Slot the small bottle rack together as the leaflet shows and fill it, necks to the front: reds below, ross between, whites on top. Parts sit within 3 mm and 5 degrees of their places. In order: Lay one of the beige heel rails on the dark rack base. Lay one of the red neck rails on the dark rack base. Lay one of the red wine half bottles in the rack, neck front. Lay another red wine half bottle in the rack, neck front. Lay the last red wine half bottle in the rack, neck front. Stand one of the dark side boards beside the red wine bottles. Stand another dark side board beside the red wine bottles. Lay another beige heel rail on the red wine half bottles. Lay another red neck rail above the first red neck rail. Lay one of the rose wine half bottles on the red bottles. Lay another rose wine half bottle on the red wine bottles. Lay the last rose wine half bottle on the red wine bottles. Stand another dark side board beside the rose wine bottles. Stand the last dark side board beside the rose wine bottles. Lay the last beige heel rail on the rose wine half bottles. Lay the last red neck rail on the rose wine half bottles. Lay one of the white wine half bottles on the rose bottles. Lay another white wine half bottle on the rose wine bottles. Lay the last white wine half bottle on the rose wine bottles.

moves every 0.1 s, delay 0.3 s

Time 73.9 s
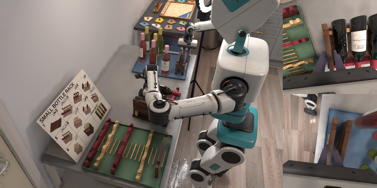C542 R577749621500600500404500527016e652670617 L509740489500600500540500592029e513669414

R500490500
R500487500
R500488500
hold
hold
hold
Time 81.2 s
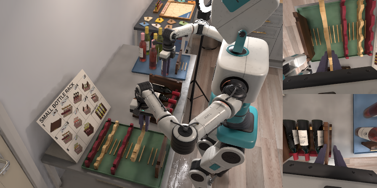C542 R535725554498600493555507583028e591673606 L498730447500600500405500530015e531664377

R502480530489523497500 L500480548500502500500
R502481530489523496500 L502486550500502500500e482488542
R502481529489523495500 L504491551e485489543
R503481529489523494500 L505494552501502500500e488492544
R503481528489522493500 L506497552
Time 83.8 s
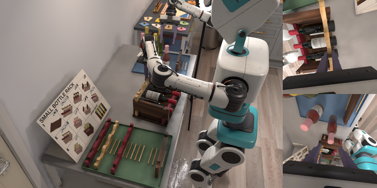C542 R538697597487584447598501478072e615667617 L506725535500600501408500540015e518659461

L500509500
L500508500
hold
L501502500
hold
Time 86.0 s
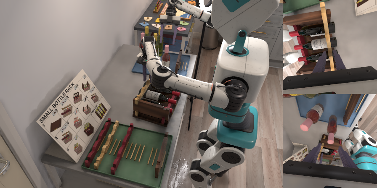C542 R538697597487584447598501478072e615667617 L506723533500600500408500540030e517659458

L483491451499498500500
L483492450499498500500e499495455
L483495449
L483499450499499499500
R500500500 L483503450499498499500
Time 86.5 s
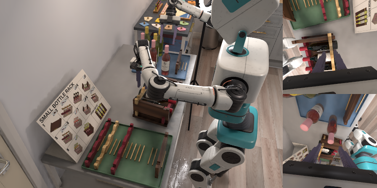C542 R538697597487584447598501478072e615667617 L496716507500600501407499537033e512656434

L483506450500498500500
L483510451500498500500e510505462
L483514452e511505466
L484517453499499500500e511508470
L484520453499498500500e513510470
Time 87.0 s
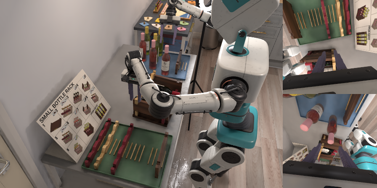C542 R538697597487584447598501478072e615667617 L488716482500600501406500534033e514657409

L483520453e513510473
L484522454e514508475
L485523457500498500500
L487524462
L491525473499499501500
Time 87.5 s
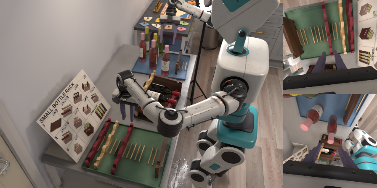C542 R538697597487584447598501478072e615667617 L477726453500600501405500531033e521662392

L495525484
L497520493
L499514498
L500507500500500500500
hold
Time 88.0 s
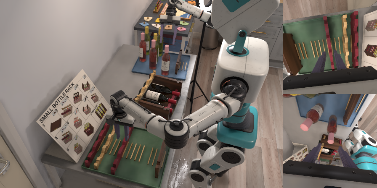C542 R538697597487584447598501478072e615667617 L471739436500600500404500530033e526666384

hold
L500505500
L500512500
L500519500
L500524500
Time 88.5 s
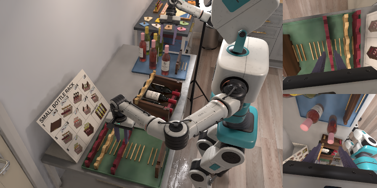C542 R538697597487584447598501478072e615667617 L471743435500600500404500529033e526668384

L500523500
L500519500
L500513500
L500508500
L500504501e499498501
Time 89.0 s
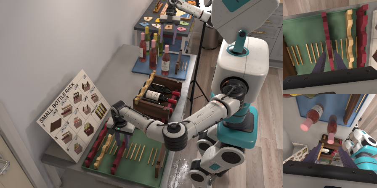C542 R538697597487584447598501478072e615667617 L471753435500600500404500529033e525671386

hold
L500500500
L500500500500500500467
hold
hold
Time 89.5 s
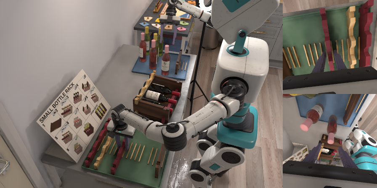C542 R538697597487584447598501478072e615667617 L471758435500600500404500529033e525672386

hold
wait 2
L500499500
L500496500
L500492500
L500488500
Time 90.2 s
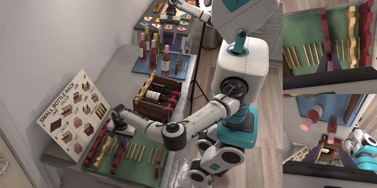C542 R538697597487584447598501478072e615667617 L471758435500600500404500529016e525672386

L500487500
L500492500
hold
hold
R500507500500501499500 L500492500
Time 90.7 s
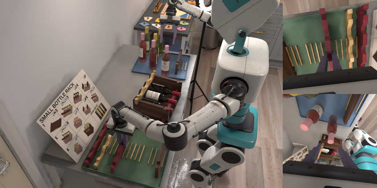C542 R538697597487584447598501478072e615667617 L471753435500600500404500529016e525671385

R500516500 L503482502
R500529500 L511472507500501500500
R500539500 L520466511
R500546501 L524461514500502499500
R500548501 L527461516500502499500e503487496
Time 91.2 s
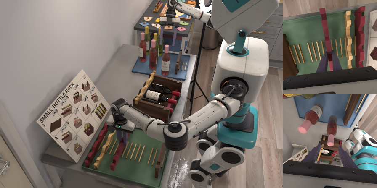C542 R538702596488584447597500477072e616668617 L472747436500600500404500530016e526669385

R500546500 L528462519500502499500e501487499
R501541500501500501500 L530465522e499486502
R501534500 L531471527500502499500
R500527500 L533476531
R499519500 L533482535500502499500
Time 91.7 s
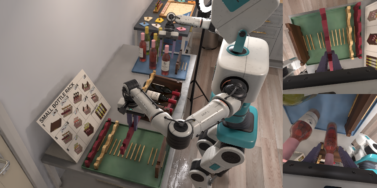C542 R538727597488584447597500477072e619676617 L486727445500600500406500533016e528663382

R500512500500500500460 L533488537
R500505500500500500460 L532492539
R500502500500500500460 L532495540500501499500
L531498540500502500500e485492532
R500500500500500500460 L531501541501502500500e487491534
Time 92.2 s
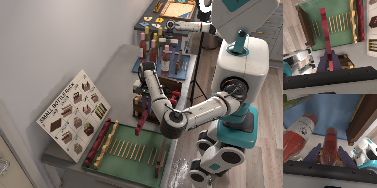C542 R538738596488584447597500478072e620680616 L504716463500600500406500535016e523658389

R500500501500500500490e499496501 L531503541
R500500501500500500490e499495501 L530503541501501499500
R500500500500501500490e502500500 L530503542
Re501501500 L530503541500501500500
R500500501500500500500 L529503539500502500500
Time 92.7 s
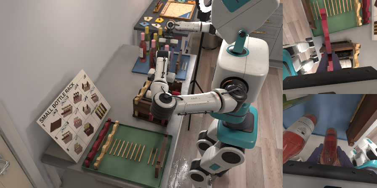C542 R538738596488584447598500478058e620680617 L522716485500600500407500537016e515654408

L526503536
L521508528
R500499500 L514512520
R500496500 L507512511
R500492500 L503510504
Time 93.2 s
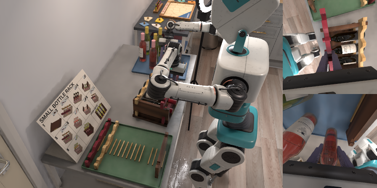C542 R538738596488584447597500477058e620680617 L538718506500600499408500539016e513652434

R499486500
R499484499 L501501499
R500488500
L500500500
hold
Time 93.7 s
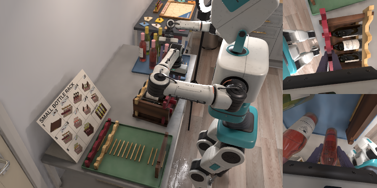C542 R538735597488584447597500477058e620679617 L541723510500600500408500539016e513655440

R500497500
hold
hold
hold
R500498499
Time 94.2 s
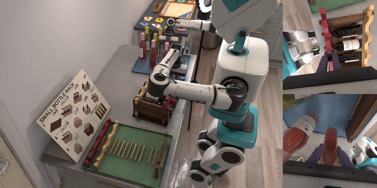C542 R538733597488584447597500477058e620678617 L541723510500600500408500539016e513655440

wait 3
L500502499
L500504499
L500506499
L500507500
L500508500
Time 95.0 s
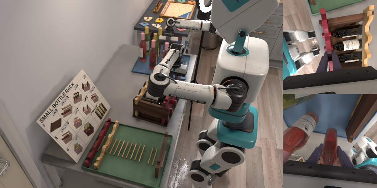C542 R538733596488584447597500477058e620678617 L541724510500600500408500539016e513655440

L500508500
L501509500
L501508500
hold
L500501499
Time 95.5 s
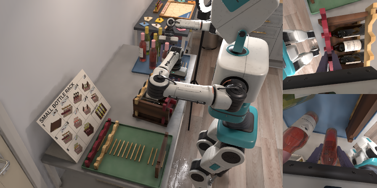C542 R538733596488584447597500477058e620678617 L540728510500600500408500539016e513658440

hold
hold
L500502500500500500514
hold
hold
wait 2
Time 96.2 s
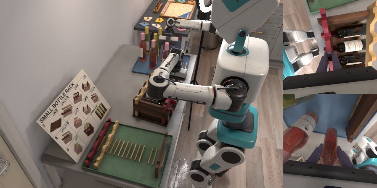C542 R538733596488584447597500477058e620678617 L540730510500600500408500540016e512659441

hold
R500497500
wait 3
R499490499 L500494500
R497482496501499502500 L500488499
R488477486505496509500 L499481496
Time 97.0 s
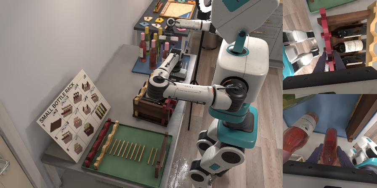C542 R538733596488584447597500477058e620678617 L540730510500600500408500540030e512659441

R479476476508492515500 L497476491
R473474469510490518500 L490476477500499500500
R471474466512489518500 L484480462500498500503e500490458
R471475464514489518500 L481483455500498500500e503491451
R473477463514489518500 L481485453500498500500
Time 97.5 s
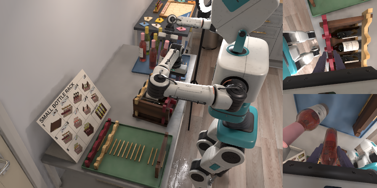C542 R531724589478586454598517486058e621676617 L539721507500600500408500540030e513655438

R477481462515489518500 L484489452499498500500
R480484460516489517500 L486493451499498500500
R484487458517489516500 L488498450499498500500
R487489457518489515500 L489503448499498500500
R490491456519489514500 L491506449499498500500
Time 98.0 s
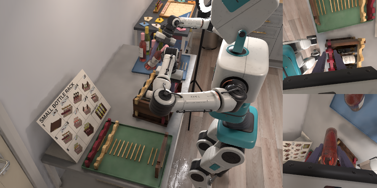C542 R516713569456586473586549516058e614674616 L529713482500600500407500536033e515652411

R492493455520489513500e462493483 L493508449499498500500e530508451
R493495454521490512500e458493477 L494511449
R495496454522491511500e453492469 L495512449500499500500
R497497453522491510500e451490460 L495513449
R498497452523492509500e451488454 L495513450499498500500
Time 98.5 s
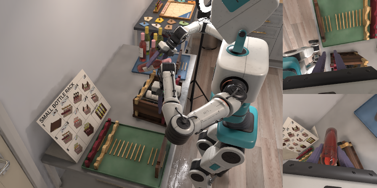C542 R509709545438578493564556552058e597672610 L524716454500600500405500532033e528658382

R498497452524492509500e452486445 L496515453
R498498453524493508500e459477439 L497517458499499500500
R499502456522494506500e467466434 L498519470e530503486
R500508462519495505500e478463435 L498522482
R500515475513497503500e488475452 L499519491
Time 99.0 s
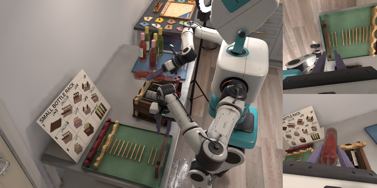C542 R508708521426566513547538580058e570666586 L521723430500600501405500530033e552664361

R500521488507498501500e494496472 L500513497
R500517496 L500505500500499501500
R501511499
R501505499
hold
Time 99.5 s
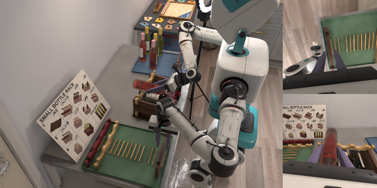C542 R507716504420554526539514591058e559654557 L520733420500600500405500530033e561666357

hold
hold
R501500500501500501500
R501502500
R501505500
R500507500
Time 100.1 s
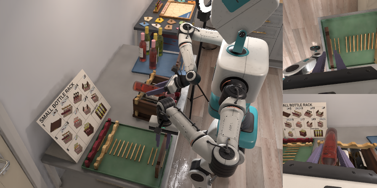C542 R507718503420554526539514591058e558656556 L520733420500600500404500529033e561666357

R500507500
R501505499
R501505500
R500506500500500500510
R500503500500500500505
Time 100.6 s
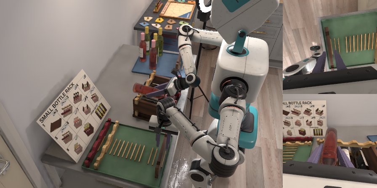C542 R506722503420554526539514591058e558658556 L520733420500600500404500529033e561666357

hold
hold
hold
hold
hold
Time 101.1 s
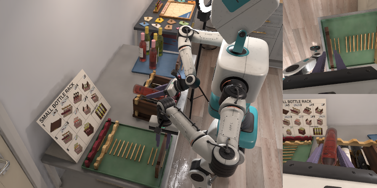C542 R506724503420554526539514591064e558659555 L520733420500600500404500529033e561666357

hold
hold
hold
R501502501
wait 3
R498495501
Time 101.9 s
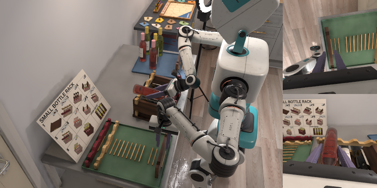C542 R507724503420554526539514591063e558659555 L520733420500600500404500529033e561666357

R497489503
R495481505
R493474509
R490467518504499497500
R487465528508498493510e512470524
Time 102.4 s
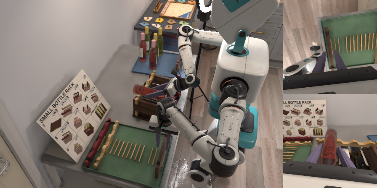C542 R506722504420554526539514591063e558658556 L520733420500600500404500529033e561666357

R488475540513496488500e516470528
R490487550517495484500e518474529
R491492553518494482500
R492493553517493481500
R493494553517492479500
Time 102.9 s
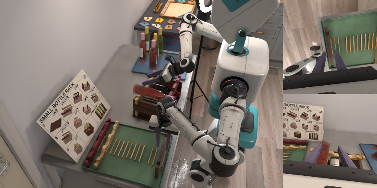C542 R501707517425559530536499593073e563645568 L520733420500600500404500529033e561666357

R495494553516491479500
R498494550515491479500
R501495549514491478500
R504496547513490477500
R506496546512489477500
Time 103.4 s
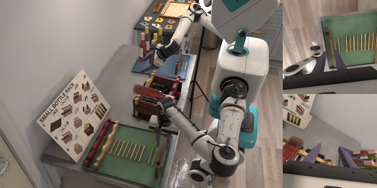C542 R497703547444572542515459590073e573637580 L520733420500600500404500529033e561666357

R508496545511489477500
R510496543510489477500
R511496542509489476500
R513497542507489475500
R514497541506488475500
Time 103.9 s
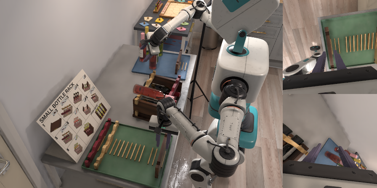C542 R500701573469580551476441577073e578635586 L520733420500600500404500529033e561666357

R515497540505488475500
R515497539503489475500
R516497538502489475500
R517497537501489476500
R516497534500490477500
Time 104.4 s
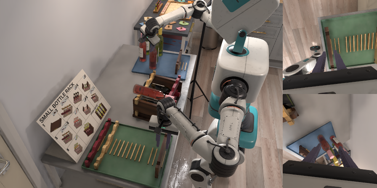C542 R507699596495582557435454560073e578636587 L520733420500600500404500529033e561666357

R514497529499491481500
R511498522499493485500
R508498516499495489500
R505499510500497493500
R503500505500499497500
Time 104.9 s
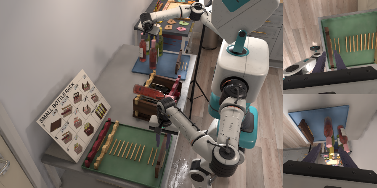C542 R516697615520579558411489545073e577639587 L520733420500600500404500529033e561666357

hold
hold
hold
R499504500501496500500
R499510500501492500500
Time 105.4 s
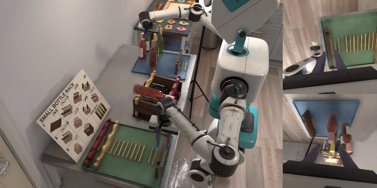C542 R519697620526577558409500541073e576640587 L520733420500600500404500529033e561666357

R499524501500494500500e504503507
R499539501
R500549500
R500551500
R500548500
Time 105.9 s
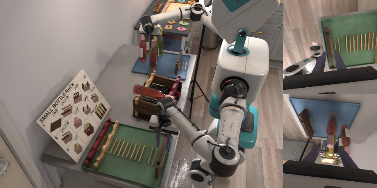C542 R518704620521576561406500533073e577640589 L520733420500600500404500529033e561666357

R500544500
R500537500
R500529500
R500520499
R500512500
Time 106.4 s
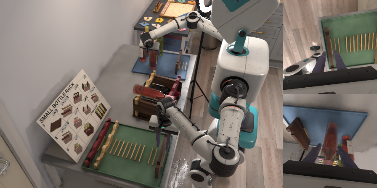C542 R518731620522576561406500534073e574653590 L520733420500600500404500529033e561666357

R500505500
R500502500
hold
R500500500500499500460
R500500500500499500460
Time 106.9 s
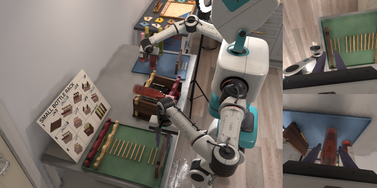C542 R518739620522576561406500533073e573659589 L520733420500600500404500529033e561666357

R500499500500500500460
hold
R500500500
R500500500500500500490
R500499500500500500490
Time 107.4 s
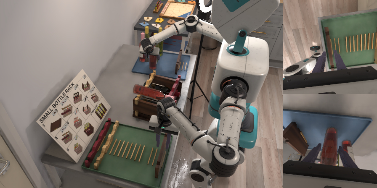C542 R518739620521577561406500533062e573658589 L520733420500600500404500529033e561666357

R500496500500500500490
R500492500
R501487500
R500484500
R499488499
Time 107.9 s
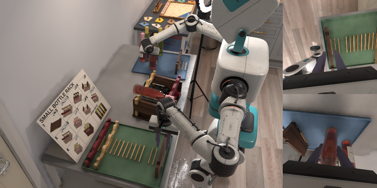C542 R518738620520577561405499532057e573658590 L520733420500600500404500529033e561666357

hold
R500497499
hold
R500496499
R500491499
R499485496500501503500
